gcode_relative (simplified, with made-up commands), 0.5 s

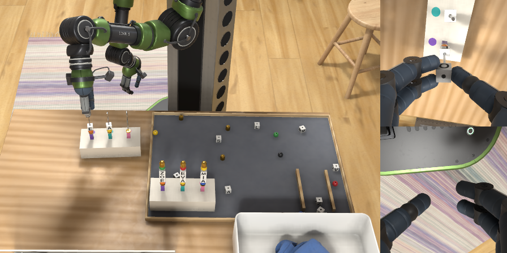R 73 -199 505, 0 0 -100, 100 0 0, 27, tips 0 -23 145, 12 22 147, -12 22 147. L 590 141 990, 0 0 -100, 69 72 -1, 10, tips 0 15 145, 12 -13 146, -12 -12 146. Base. Camera 1283 1043 2102, -54 -42 -73, -63 78 2

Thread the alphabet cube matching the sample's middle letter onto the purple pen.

T1 G91 G1 X0.0 Y0.0 Z0.0 A0.0 B0.0 C0.0 S27.2
T2 G91 G1 X-0.2 Y-0.1 Z-35.3 A0.0 B0.0 C0.0 S0.0
